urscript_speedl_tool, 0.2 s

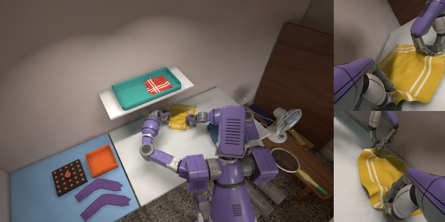R 136 1313 1033, -3 100 3, -63 -5 77, 0, tips 16 43 122, 22 55 125, 4 54 124, -13 52 122. L -37 1278 1065, 8 99 12, -57 14 -81, 0, tips 16 -39 125, 22 -52 126, 9 -52 126, -13 -47 122. Base. Camera 1329, -3 74 67, 100 3 0

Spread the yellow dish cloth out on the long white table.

speedl(in_tool([0.000, 0.000, 0.000, 0.00, 0.00, 0.00]), a=5) # right
rq_move(255) # right
set_thumb([-0.001, 0.005, -0.003]) # right
set_index([0.000, -0.010, -0.003]) # right
set_middle([0.003, -0.007, -0.002]) # right
set_ring([0.000, -0.006, 0.000]) # right
speedl(in_tool([0.000, 0.000, 0.000, 0.00, 0.00, 0.00]), a=5) # left
rq_move(255) # left
set_thumb([0.000, 0.000, 0.000]) # left
set_index([0.000, 0.000, 0.000]) # left
set_middle([0.000, 0.000, 0.000]) # left
set_ring([0.000, 0.000, 0.000]) # left
set_base([0.000, 0.000, 0.00])
